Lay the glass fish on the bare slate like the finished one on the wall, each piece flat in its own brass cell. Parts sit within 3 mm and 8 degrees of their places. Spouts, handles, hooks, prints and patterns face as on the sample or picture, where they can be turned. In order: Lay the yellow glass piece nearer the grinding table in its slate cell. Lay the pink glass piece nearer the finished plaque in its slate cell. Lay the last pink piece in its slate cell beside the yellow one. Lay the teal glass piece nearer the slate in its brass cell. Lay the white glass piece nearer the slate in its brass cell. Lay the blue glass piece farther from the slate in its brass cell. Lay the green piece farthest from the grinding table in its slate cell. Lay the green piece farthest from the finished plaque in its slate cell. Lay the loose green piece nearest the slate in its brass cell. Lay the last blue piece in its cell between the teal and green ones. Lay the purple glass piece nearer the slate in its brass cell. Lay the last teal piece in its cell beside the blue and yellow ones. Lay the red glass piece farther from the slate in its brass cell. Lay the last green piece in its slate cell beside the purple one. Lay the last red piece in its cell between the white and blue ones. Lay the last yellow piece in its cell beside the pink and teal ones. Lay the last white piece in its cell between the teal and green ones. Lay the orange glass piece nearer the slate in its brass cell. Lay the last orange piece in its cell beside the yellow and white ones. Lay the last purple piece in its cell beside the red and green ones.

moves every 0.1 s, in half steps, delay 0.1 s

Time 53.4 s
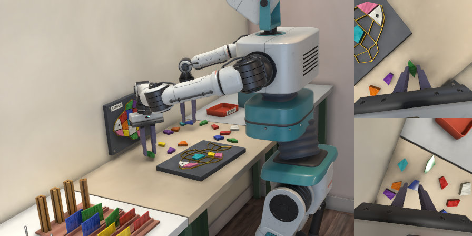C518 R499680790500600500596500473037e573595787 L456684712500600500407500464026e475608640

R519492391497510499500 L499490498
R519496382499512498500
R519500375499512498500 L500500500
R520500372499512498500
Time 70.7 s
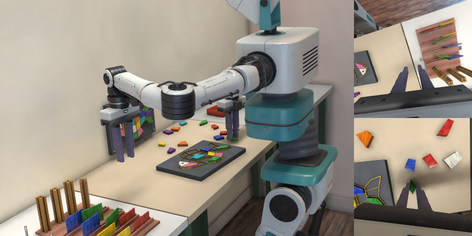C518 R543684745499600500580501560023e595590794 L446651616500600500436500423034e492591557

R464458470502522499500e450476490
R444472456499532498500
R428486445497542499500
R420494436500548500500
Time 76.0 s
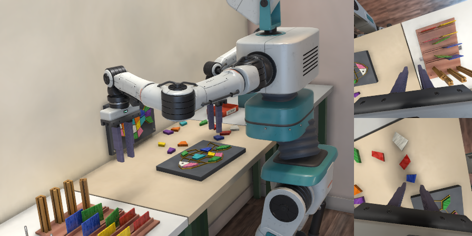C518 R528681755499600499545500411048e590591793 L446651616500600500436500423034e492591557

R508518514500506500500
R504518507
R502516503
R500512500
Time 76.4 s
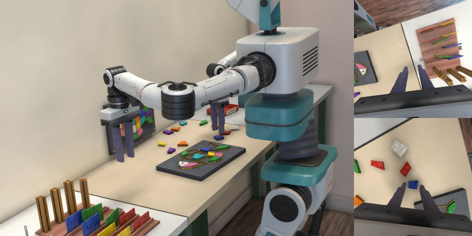C518 R529685758500600499542499409048e592593793 L446651616500600500436500423034e492591557

R500506500
R500504500
hold
hold
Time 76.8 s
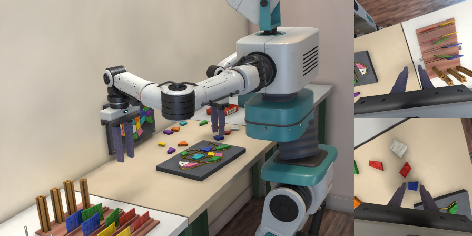C518 R530686758500600499542499409048e592593793 L446651616500600500436500423034e492591557

hold
R500504500502500499500
R500512500
R501516502
R501514502500502500500
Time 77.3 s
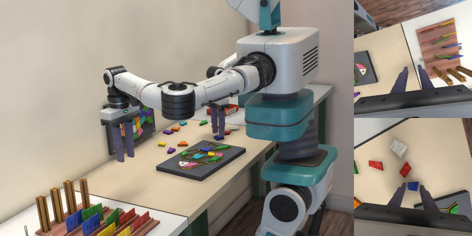C518 R529688758500600500542500409048e591594793 L446651616500600500436500423034e492591557

R500510500
hold
R500502500
hold
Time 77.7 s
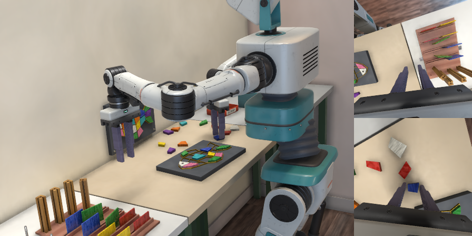C518 R530690758500600500541500409048e590595793 L446651616500600500436500423034e492591557

hold
hold
R500500500500500500484
hold
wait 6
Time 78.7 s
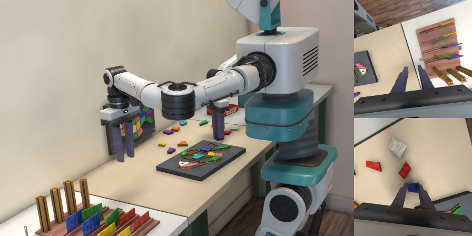C518 R530690758500600500541500409037e591595793 L446651616500600500436500423034e492591557

R500492500
R499478498500500500494
R495464491500504500500
R489456477500512500500
R476458456500522500500e463482492
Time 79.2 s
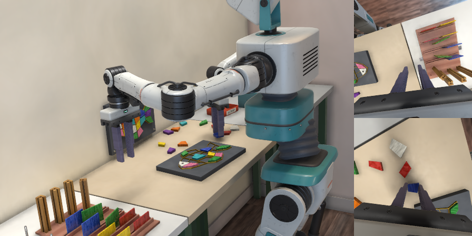C518 R528683756500600500538500407037e590592793 L446651616500600500436500423034e492591557

R465472437500532500500e436484482
R458486420502542499500e419496473
R451496408500548500500
R447500401498550501500
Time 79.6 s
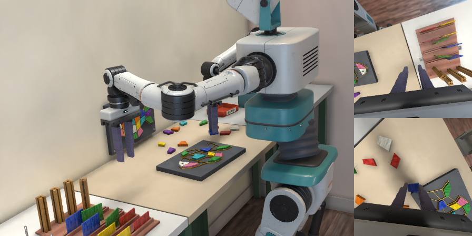C518 R521679742500600501514501401037e573591787 L446651616500600500436500423034e492591557

R446500400498552501500
R447500399498552501500
R447500399498552501500
R449500405498550501500e427506431
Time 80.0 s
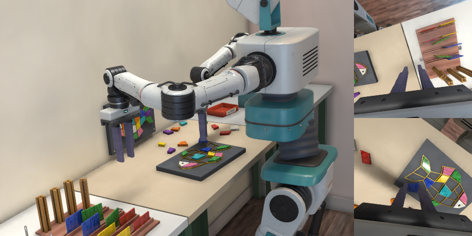C518 R509679720501600500475500403037e554595774 L446651616500600500436500423034e492591557

R454500414500546500500
R460500428501538502500
R469502444499528503500
R479502461499520503500
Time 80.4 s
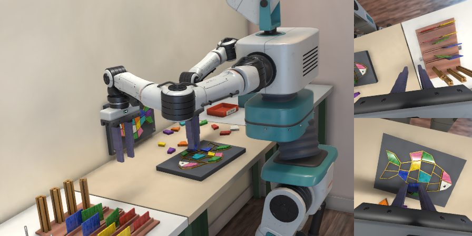C518 R500679702501600501446501416037e543596760 L446651616500600500436500423034e492591557

R487504478498512501500
R494508490500506500500
R497508495
R499506498500502500500
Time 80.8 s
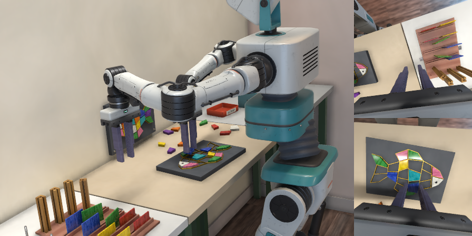C518 R497680698500600500440500420037e541597757 L446651616500600500436500423034e492591557

R500504500
R501504502
hold
hold
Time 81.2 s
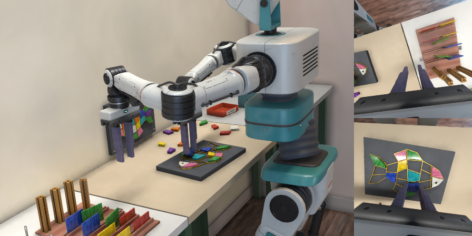C518 R497681698500600500439500421037e541598757 L446651616500600500436500423034e492591557

hold
R500504500
R500510500
R500512500
R499510498
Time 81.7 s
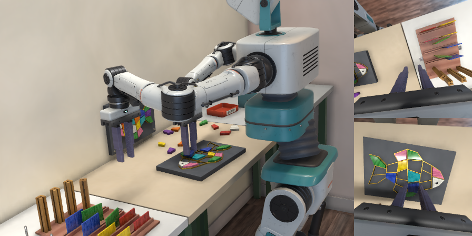C518 R498683698500600500439500421037e541599757 L446651616500600500436500423034e492591557

R499508498
hold
hold
hold
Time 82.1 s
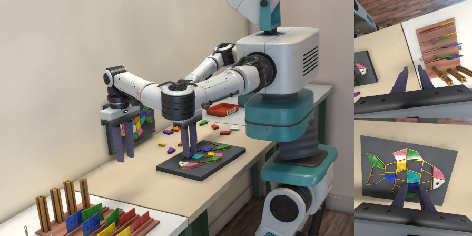C518 R497684698500600500439500421037e541599757 L446651616500600500436500423034e492591557

R502500499500500500510 L500500500500500500517
R500500500500500500509
hold
hold
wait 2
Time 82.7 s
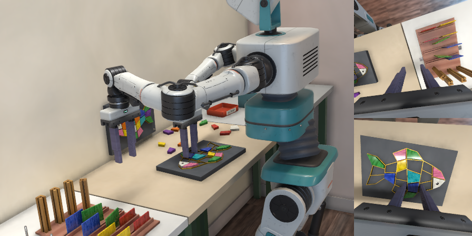C518 R497684698500600500439500421046e541599757 L446651616500600500436500423051e492591557

R501498502
R501492502 L501500502
R500486512500492500500 L504504511
R498482529500482500500 L507508528
R497484555500466500500 L514514552e477498520
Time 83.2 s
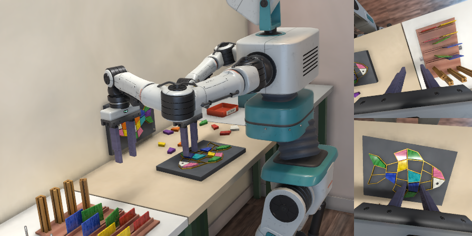C518 R497682699500600500443500418046e542598759 L446651618500600500436500423051e491591559

R497490581499448498500 L522520577
R495496603498434497500 L527524598
R493498618498426497500 L531528612
R492498625501420497500 L531530619
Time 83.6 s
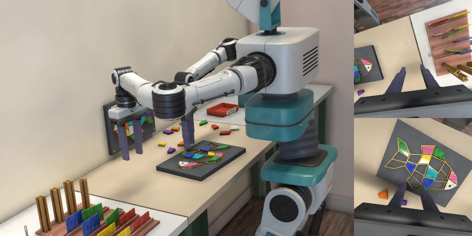C518 R496680722502600499487499401046e550595770 L452657639500600500436500423051e481593570

R493500627501418497500 L532530621501500502500
R493500627502418496500 L533532620
R493500627502418496500 L533532620e464514600
R493500627503418498500 L533530620
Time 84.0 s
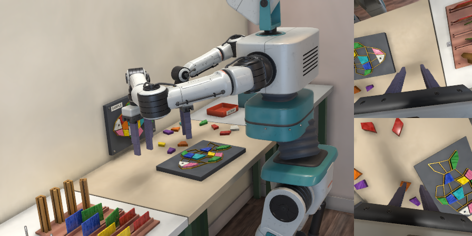C518 R495680749504600502546500411046e559594778 L459664665500600499436500423051e472597591

R493500627503418498500 L532528621
R493500627503418498500 L533532620
R492500625503418498500 L533532620
R493500627504418500500 L533530620
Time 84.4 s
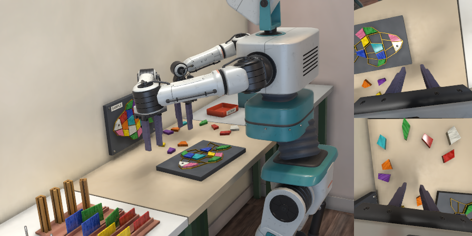C518 R493680777504600506589499453046e564594782 L466670691500600499436499423051e469602617

R495498626504416500500 L533530620
R495500621504420500500 L530530614
R493500611504428500500 L530528606
R494502592505440501500 L524524588
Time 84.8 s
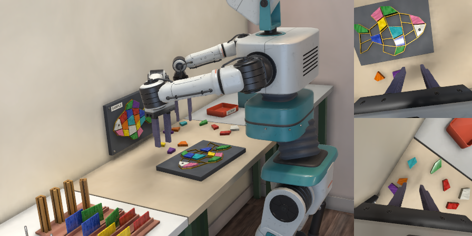C518 R492680803500600508600499510046e564596782 L474677716500600499436499423051e475605642

R494504569504452502500 L516522567
R495510547503466501500 L510522545
R497514530503480501500 L506522526
R497518515503490501500 L502520515
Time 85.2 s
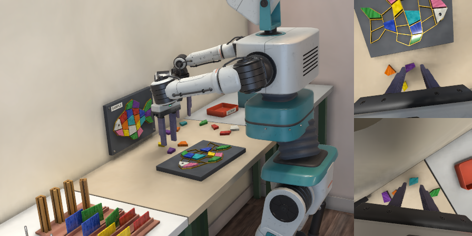C518 R492682815496600509594500535046e562599780 L477682727500600499436500423051e481607653

R500518507502494499500 L501518509
R499516503 L500516504
R498512501 L500512500
L499506498
